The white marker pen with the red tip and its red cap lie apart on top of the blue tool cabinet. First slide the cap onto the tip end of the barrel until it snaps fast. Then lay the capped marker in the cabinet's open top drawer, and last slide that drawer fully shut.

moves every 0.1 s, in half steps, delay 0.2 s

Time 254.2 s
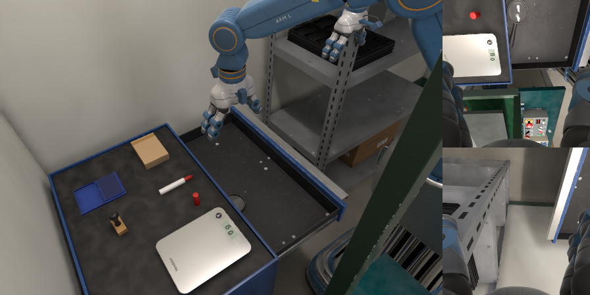C545 R590622475500600500416500446114t500428616i515570617m485570617e660540456 L500622393500600500584500554115t500572616i515429617m485429617e569540372

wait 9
R500500497 Li500501500m500501500
R498500490t500505500i500494500m500494500 L497502500500504500500t500495500i500506500m500506500
R493498483t500511500i500488500m500488500 L494504502498508501500t500488500i500512500m500512500
R486500470500500503500t500511500i500489500m500489500 L488508504498514501500t500488500i500511500m500511500
R481502462497502507500t500510499i500490499m500490499 L482512505498518501500t500489499i500511499m500511499
R475502454494502512500t500510499i500490499m500490499 L475516506497524502500t500490499i500511499m500511499
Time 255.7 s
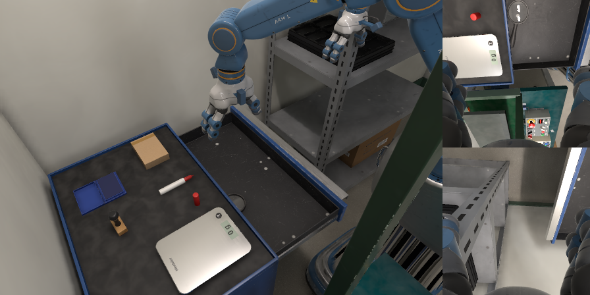C545 R590622473500600500416500446110t500433617i515565618m485565618e660540455 L499622394500600499586500552110t500567617i515435618m485435618e568540372

R470504447491502519500t500511500i500489500m500489500 L471520508498530504500t500489500i500511500m500511500
R463506443488504525500t500511500i500488500m500488500 L467524509498536504500t500488498i500512497m500512497
R459508441485506530500t500512500i500488500m500488500 L462526509496538505500t500488496i500512495m500512495
R456508445484506536500t500511500i500488500m500488500 L461526510495538503500t500488494i500512494m500512494
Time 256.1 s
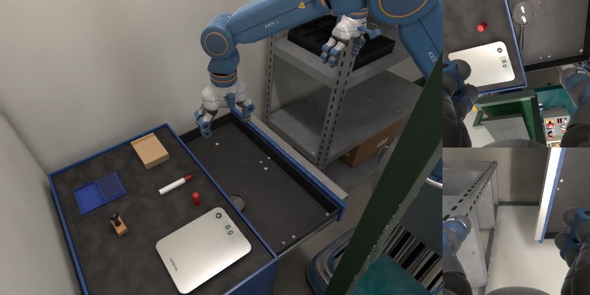C545 R584623463491600496416490447085t500445616i515553617m485553617e660539453 L494626395498600498594503535084t500554616i515448617m485448617e564544375

R455510451482506540500t500512500i500488500m500488500 L462526512495540503500t500487493i500513494m500513494
R455510453480508541500t500512500i500488500m500488500 L464526511496540505500t500488495i500513496m500513496
R455510451480508541500t500512500i500488500m500488500 L462526512496540505500t500488497i500512498m500512498
R455512451481506543500t500503499i500497499m500497499 L461526510496540505500t500500499i500500499m500500499
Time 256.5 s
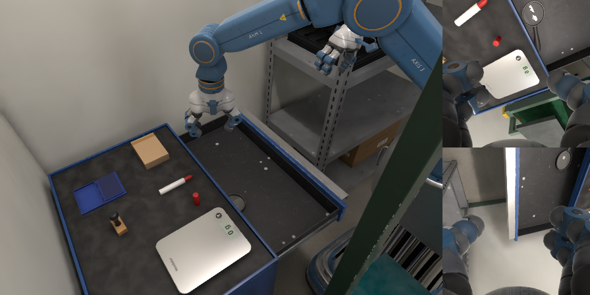C545 R575625451465593485420462454060t500458616i515540618m485540618e662539455 L485632397495600496600506505056t500540611i515462612m485462612e558550379

R454512452481506543500t500509497i500492498m500492498 L461528510496540505500t500493497i500506498m500506498
R455512453481508543500t500504500i500496500m500496500 L461526510495540503500t500496499i500503499m500503499
R455512453481508543500t500507498i500495499m500495499 L462526512497540502500t500494497i500505498m500505498
R454512452480506541500t500499501i500500501m500500501 L462526509498540504500t500491496i500508497m500508497
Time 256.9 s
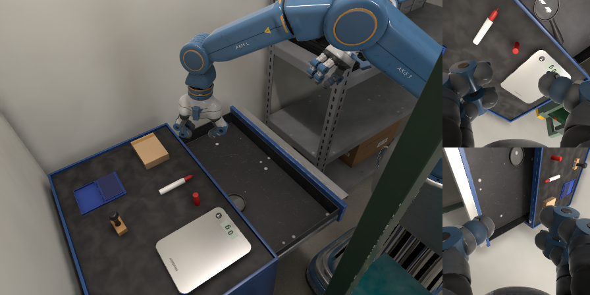C545 R565628440438574475434433466042t500467616i515531617m485531617e661544462 L477638400490599495596509474040t500532608i515470610m485470610e552558381

R454512452480506541500t500503499i500497499m500497499 L462526509496540505500t500500501i500500501m500500501
R459510456482508540500t500507498i500493498m500493498 L462526512496540505500t500497500i500502500m500502500
R464508459484506536500t500501500i500499500m500499500 L462526509496538505500t500503503i500498502m500498502
R470506467486504529500t500504499i500496499m500496499 L465524510496536505500
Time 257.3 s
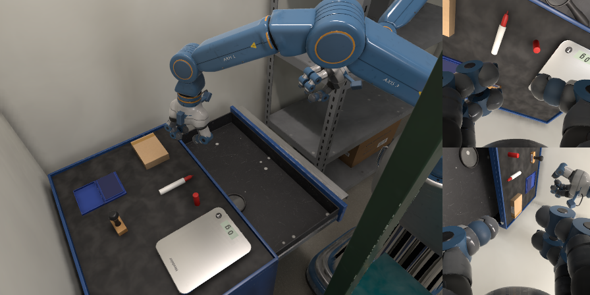C545 R554631429418548470456412480034t500471615i515528617m485528617e655560475 L468644403486599496583509445026t500525605i515476608m485476608e546567383

R477506474489504522500t500496502i500503501m500503501 L469522507497532502500
R485506482493504517500i500503501m500503501 L476516507497526502500
R488502486495502511500 L481514504498520504500
R495500493 L485508503500514503500
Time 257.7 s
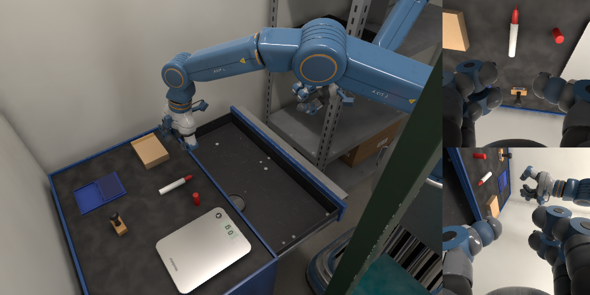C545 R548633422408525470476403492027t500475614i515524616m485524616e647577480 L460649405483598497565509424030t500527608i515475609m485475609e541577384

R500500497500500503500 L491506501500510500500
hold
hold
L500498500
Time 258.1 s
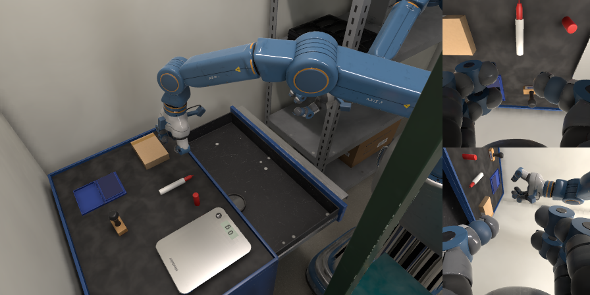C545 R546633420407520470481402494033t500471616i515527617m485527617e645581481 L457652406481598498555509417031t500527608i515474609m485474609e539583385

hold
L500500500
R500508500e501510502 L500506500e502504499
R500520500e501522502 L502520499e502518499
R500534500e500534500 L502534499e502532499
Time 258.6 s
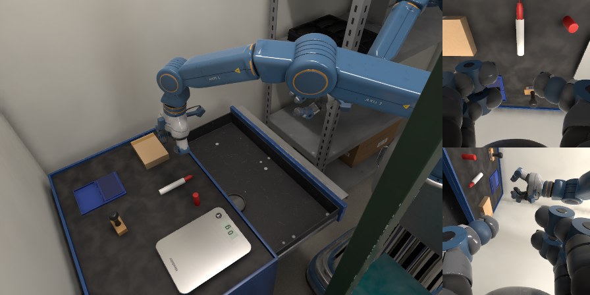C545 R546633420407520470481402494033t500471616i515527617m485527617e645581481 L456652406481598498555509417031t500527608i515474609m485474609e539584385

R502544499e500544500 L500544500e500540500
R502546499e498546501 L500546500e500542500
R500546500e498544501 L500546500e500542500
R500538500e500538500 L500538500e500538500
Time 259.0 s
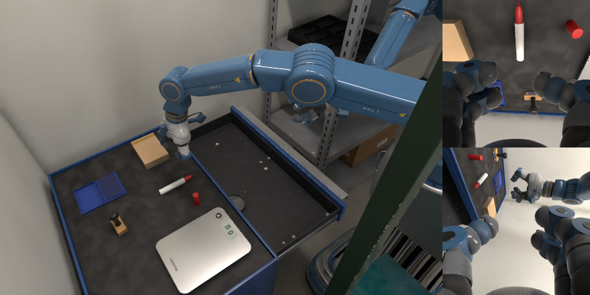C545 R546641420407520470481402494033t500471616i515527617m485527617e645589481 L457659406481598498555509417031t500527608i515474609m485474609e539590385

R502532499e502534499 L499532498e502532499
R502530499e502532499 L500530497e502530499
R500534500e500534500 L502532499e502532499
R500536500e500536500 L501534502e500534500
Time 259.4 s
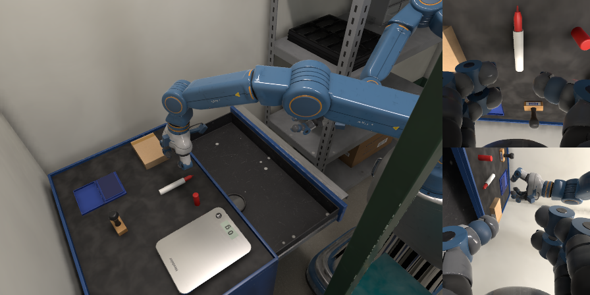C545 R546650420407520470481402494033t500471616i515527617m485527617e645598481 L456668406481598498555509417031t500527608i515474609m485474609e539599385

R502532499e502532499 L500532500e500532500
R502528499e502530499 L500528500e502532499
R500532497e502534499 L502532499e502534499
R499534498e502534499 L500534497e502536499
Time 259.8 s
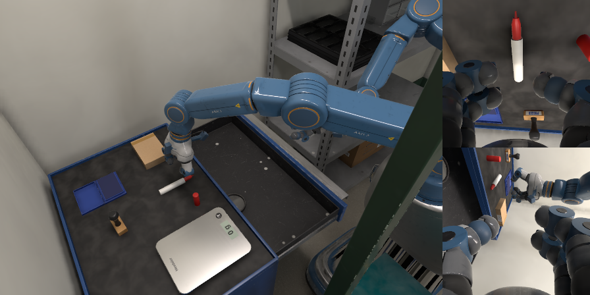C545 R546657420407520470481402494033t500471616i515527617m485527617e644605481 L456676406481598498555509417031t500527608i515474609m485474609e539606385

R500524500e503526498 L500524500e503532500
R500510500e504512499 L500508500e503516500
Re503500500
hold
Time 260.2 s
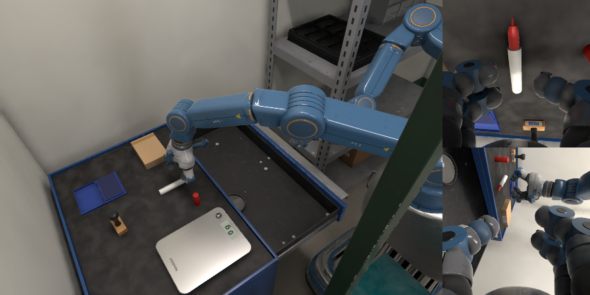C545 R546664420407520470481402494033t500471616i515527617m485527617e645612481 L456683406481598498555509417031t500527608i515474609m485474609e539614385

L500504500
hold
hold
L497508500500500503500
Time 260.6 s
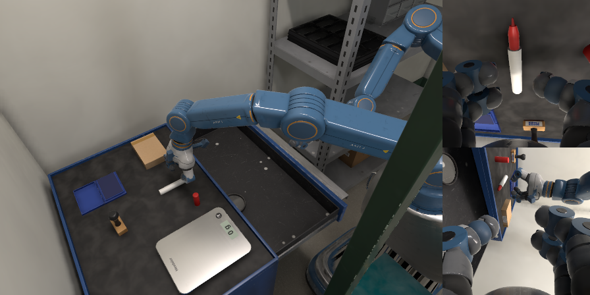C545 R546664420407520470481402494033t500471616i515527617m485527617e645612481 L456683406481598498555509417031t500527608i515474609m485474609e539614385

L492520499
L487534499500502503500
L484542499500502503500
L489542498t500498499i500502499m500502499
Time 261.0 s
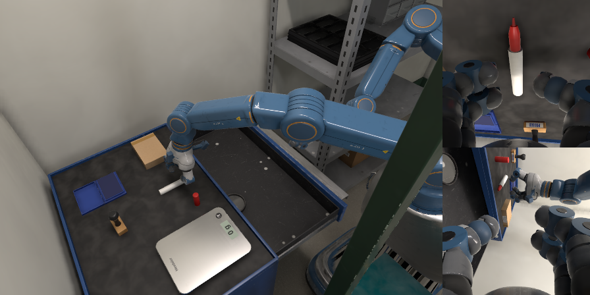C545 R546664420407520470481402494033t500471616i515527617m485527617e645612481 L456685406480598498554509417031t500527608i515474609m485474609e539616385

L494536499t500499500i500501500m500501500
L500524500t500498499i500501499m500501499
L500514500t500499500i500501500m500501500
L500506500498500501500
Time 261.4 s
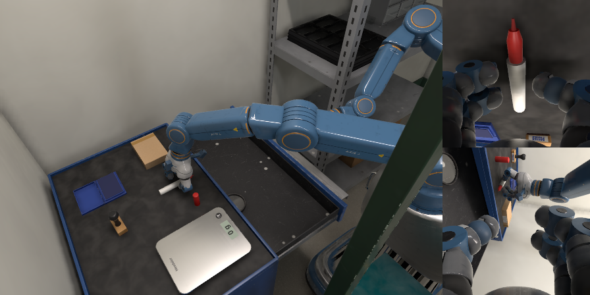C545 R546664420407520470481402494033t500471616i515527617m485527617e645612481 L453694405479598498554510416029t500527608i515475609m485475609e537624386

hold
hold
Lt500499501i500502500m500502500
Lt500496500i500505500m500505500
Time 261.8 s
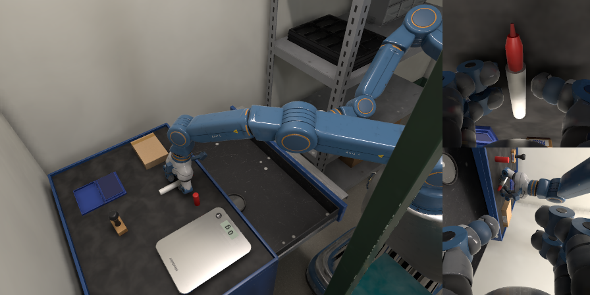C545 R546664420407520470481402494033t500471616i515527617m485527617e645612481 L453696405479598497554509416027t500525607i515476609m485476609e537625386

hold
Lt500496500i500505500m500505500
L500502500t500496501i500505500m500505500
Lt500496501i500505500m500505500
Lt500496501i500505500m500505500
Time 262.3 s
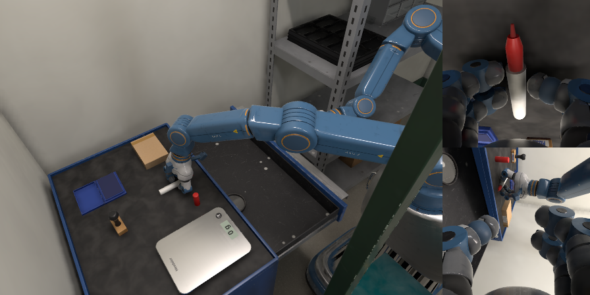C545 R546664420407520470481402494033t500471616i515527617m485527617e645612481 L453696406479598497554509416018t500521607i515480609m485480609e537625386

Lt500499500i500501500m500505500
Li500501499m500501499
Lt500498498i500502498m500501498
Lt500496497i500503497m500502497
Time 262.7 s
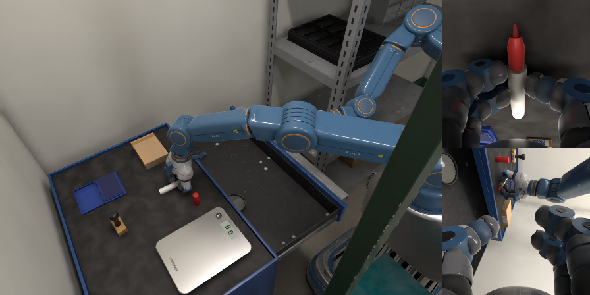C545 R546664420407520470481402494033t500471616i515527617m485527617e645612481 L453696406479598497554509416013t500519608i515483610m485484610e537625386

Li500504498m500503498
hold
hold
L502492499
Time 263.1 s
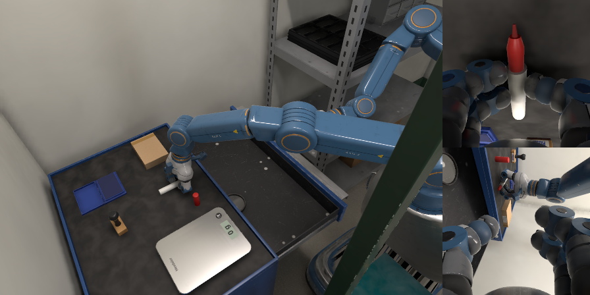C545 R546664420407520470481402494033t500471616i515527617m485527617e645612481 L453696406479598497554509416012t500518607i515484609m485484609e537625386

L504482499i500503498
L508464501
L518450505
L533440509500494500500
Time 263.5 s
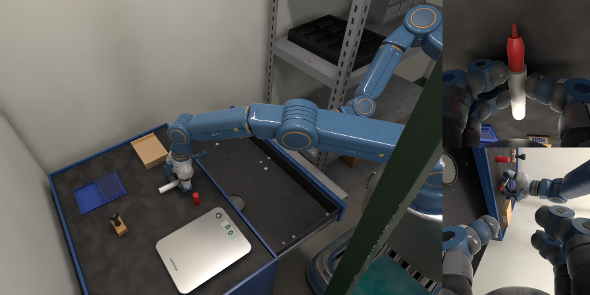C545 R546664420407520470481402494033t500471616i515527617m485527617e645612481 L454693406479598497554509416012t500518607i515484609m485484609e538623386

L547438511498486497500
L563446517497478495500
L574460521494468492500
L582472523493458490500
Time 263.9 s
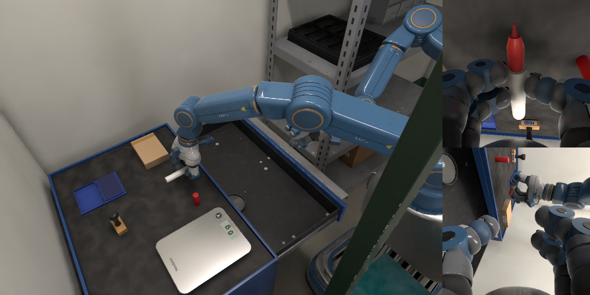C545 R546664420407520470481402494033t500471616i515527617m485527617e645613481 L462681408480598495560508420012t500518607i515484609m485484609e542608386

L588480524492452489500
L590484524492452489500
L590486524492452489500
L590486524494450487500
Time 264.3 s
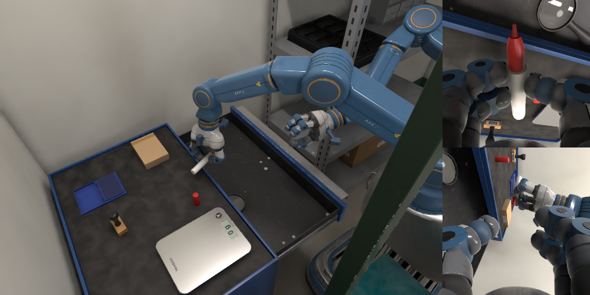C545 R546664420407520470481402494033t500471616i515527617m485527617e645613481 L480675413490598485582500443012t500518607i515484609m485484609e550594390

L592484526494450487500
L590484524495450486500
L590486524497450485500
L590484524500450486500
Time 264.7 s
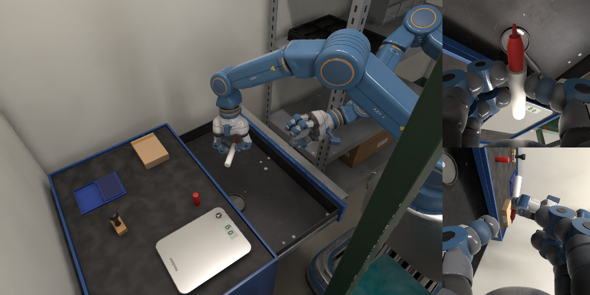C545 R546664420407520470481402494033t500471616i515527617m485527617e645613481 L501672419505598480597490477012t500518607i515484609m485484609e557586394

L589484526500452486500
L579486522501458487500
L566490517499464488500
L548492513499472491500
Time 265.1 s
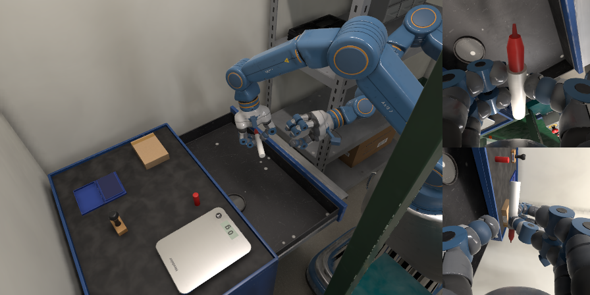C545 R546664420407520470481402494033t500471616i515527617m485527617e645613481 L520668424522596484597480514012t500518607i515484609m485484609e563580394

L530494508501482494500
L515498504
hold
hold
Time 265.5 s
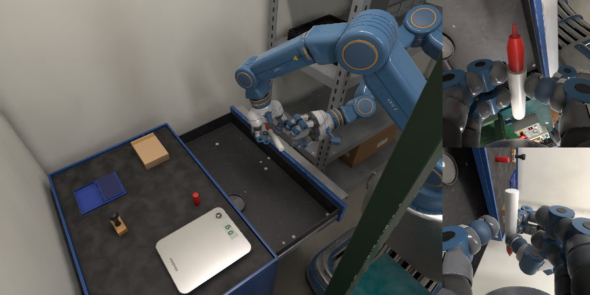C545 R546664420407520470481402494033t500471616i515527617m485527617e645613481 L529667427529595489592475531012t500518607i515484609m485484609e567577392

L500498500
hold
Lt500497499m500504497
R497500500
R492504496
R484508492
R476510490
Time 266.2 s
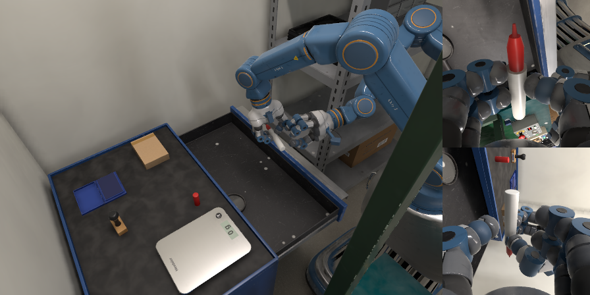C545 R546664420407520470481402494033t500471616i515527617m485527617e645613481 L530667427530595489592475531012t500518607i515484609m485484609e567576392

R470510489
R470510489
R474506491
R481504491
